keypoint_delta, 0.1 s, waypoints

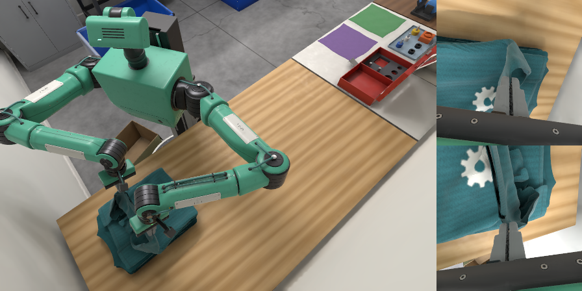R -421 881 356, -22 96 -17, -74 -28 -62, 2. L -285 877 199, -22 96 -18, -75 -28 -60, 2. Base. Camera 1900, -6 86 51, 100 7 0

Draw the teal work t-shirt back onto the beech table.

R518496514500500502507503507 L517497514508503506502500501 B500500500
